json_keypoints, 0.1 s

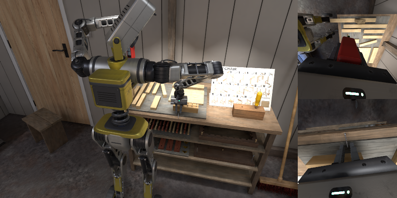R 329 -278 797, 0 0 -100, -14 99 0, 18. L 388 61 1197, 0 -2 -100, 97 -23 0, 42. Base. Camera -807 -407 1620, 81 25 -53, 26 -96 -4
{"right": {"points": [329.8, -277.8, 916.9, 331.9, -297.0, 797.0, 326.7, -259.3, 796.9]}, "left": {"points": [388.1, 63.0, 1316.7, 417.7, 54.0, 1196.7, 357.6, 68.1, 1196.7]}, "base": [0.0, 0.0, 0.000]}

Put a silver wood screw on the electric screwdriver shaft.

{"right": {"points": [329.9, -277.5, 909.0, 331.9, -296.9, 789.1, 326.9, -259.2, 788.9]}, "left": {"points": [387.9, 63.2, 1317.7, 412.6, 55.1, 1197.7, 362.2, 67.0, 1197.7]}}
